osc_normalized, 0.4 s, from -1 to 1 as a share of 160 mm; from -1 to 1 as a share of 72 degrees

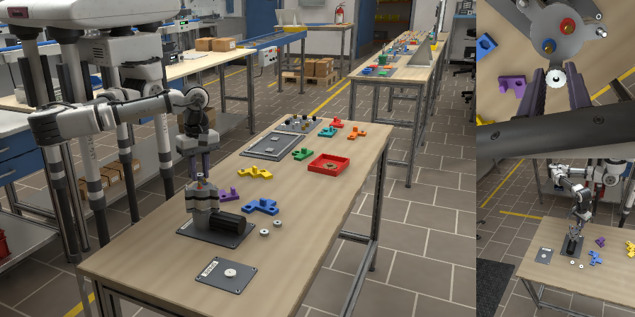R 545 -67 146, -1 -1 -100, -35 -94 1, 24. Base. Camera 1315 -788 628, -61 70 -39, 76 64 -4

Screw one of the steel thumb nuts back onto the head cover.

[-0.002, -0.002, 0.005, -0.001, -0.003, -0.713, 0.63, 0.000, 0.000, 0.000]
